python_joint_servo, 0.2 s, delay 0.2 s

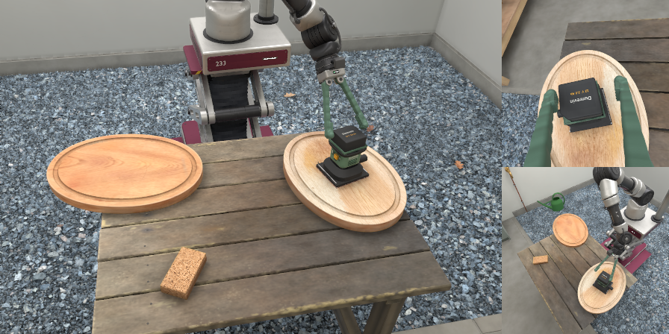R joints 17 52 51 126 -133 48 -58, 585 193 183, 66 13 -74, 19 -98 0, 91. Torso joints 86. Camera 1441 -301 856, -74 21 -65, 25 97 2
arm.servo_j([0.289, 0.900, 0.889, 2.193, -2.325, 0.831, -1.008])
arm.gripper.move(0.091)
torso.move(0.086)

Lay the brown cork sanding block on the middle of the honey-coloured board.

arm.servo_j([0.457, 0.854, 0.856, 2.220, -2.377, 0.764, -0.980])
